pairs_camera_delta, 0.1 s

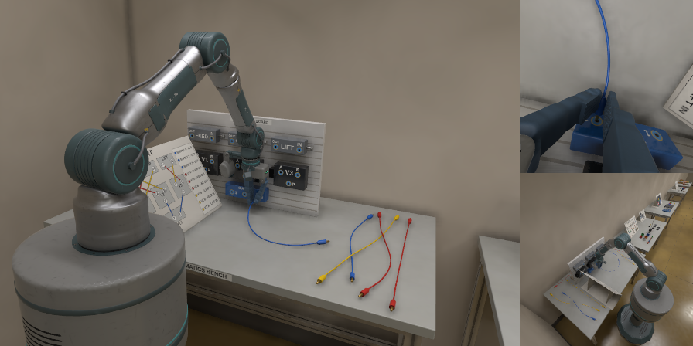R -28 101 1425, 2 91 41, -91 -15 38, 10. Base. Camera 593, 3 -95 -31

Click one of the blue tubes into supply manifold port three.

position x=+2 y=-1 z=+3 rotation rx=+0.1 ry=+0.0 rz=+0.0 grip=-2
